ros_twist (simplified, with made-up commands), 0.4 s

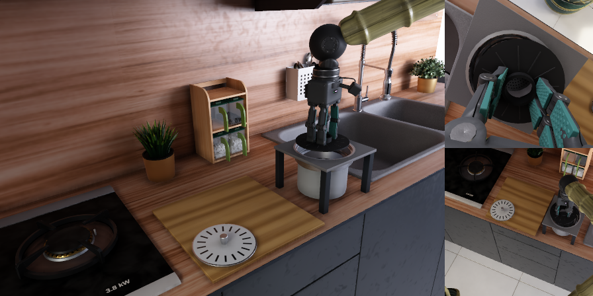R 754 -341 174, 0 1 -100, 5 100 1, 46. Camera 370 449 507, 63 -67 -39, -74 -67 -6

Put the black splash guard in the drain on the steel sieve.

twist: {linear: {x: 0.000, y: -0.028, z: -0.014}, angular: {x: 0.00, y: 0.00, z: 0.00}}
gripper: {position: 0.036}
